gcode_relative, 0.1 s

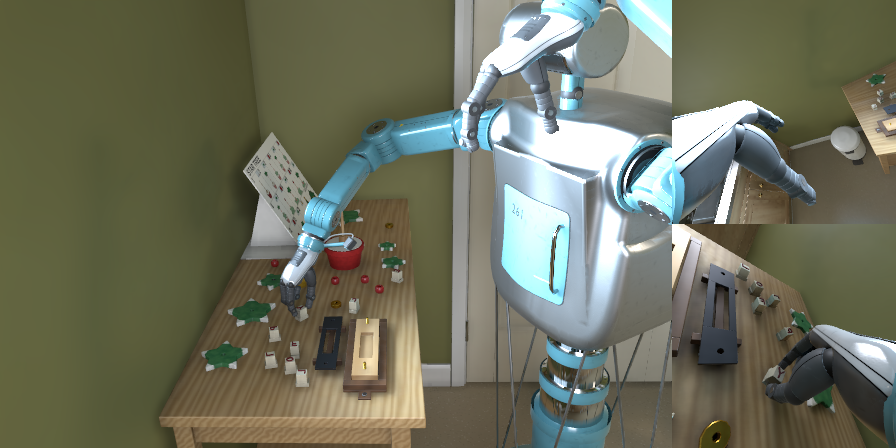R 545 -284 29, 0 0 -100, 91 42 0, 16, tips 15 23 125, 15 65 126, 6 43 74. L 389 274 539, 0 0 -100, -100 0 0, 96, tips 15 12 123, 21 -106 124, 4 -106 125. Base. Camera 817 884 729, -28 -88 -38, -94 33 -7

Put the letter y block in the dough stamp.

T1 G91 G1 X0.0 Y0.0 Z0.0 A0.0 B0.0 C0.0 S8.3
T1 M100 (thumb) 0.0 1.3 0.0
T1 M100 (index) 0.0 -2.1 0.1
